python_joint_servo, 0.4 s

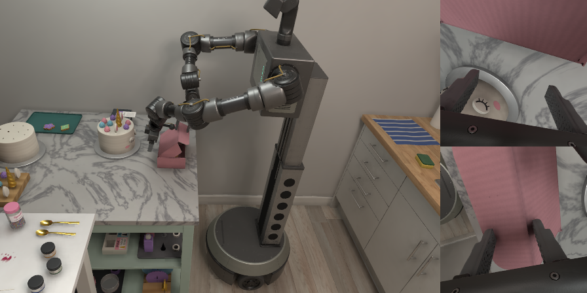R joints 84 9 -117 104 -64 -24 92, 470 -86 985, 21 1 -98, 98 2 21, 51. L joints 64 -1 -83 45 -55 -18 -56, 626 -21 934, 20 -27 -94, 4 96 -27, 90. Torso joints 938. Base. Camera 455 1387 1953, -11 -80 -59, -99 6 10
right.servo_j([1.470, 0.162, -2.045, 1.814, -1.118, -0.423, 1.607])
right.gripper.move(0.051)
left.servo_j([1.116, -0.021, -1.443, 0.788, -0.968, -0.317, -0.981])
left.gripper.move(0.090)
torso.move(0.938)
base.move(0.000, 0.000, 0.000)

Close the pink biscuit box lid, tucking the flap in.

right.servo_j([1.468, 0.165, -2.045, 1.806, -1.113, -0.420, 1.595])
right.gripper.move(0.050)
left.servo_j([1.114, -0.031, -1.447, 0.776, -0.961, -0.319, -0.983])
base.move(0.000, 0.000, -0.001)
